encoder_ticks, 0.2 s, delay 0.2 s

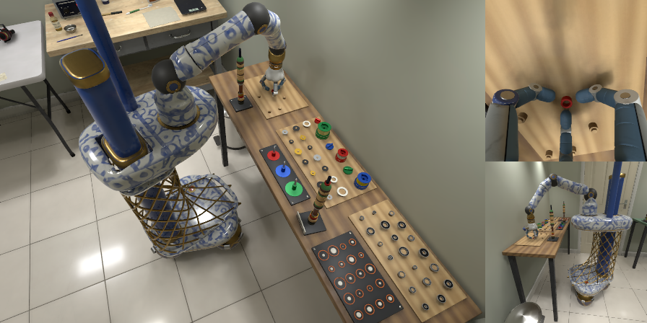R joints 15 64 27 85 -38 41 92, 581 24 786, -1 0 -100, 43 -90 -1, 34, tips 0 -26 132, 21 12 131, -21 12 132. Torso joints 588. Base. Camera -251 -774 1760, 37 46 -81, 77 -63 -1
2222,2778,2353,3016,1614,2511,3100,34,0,-26,132,21,12,131,-21,12,132,588,0,0,2048

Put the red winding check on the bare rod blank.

2222,2778,2353,3016,1614,2511,3100,16,0,-20,129,13,7,128,-13,7,128,588,0,0,2048
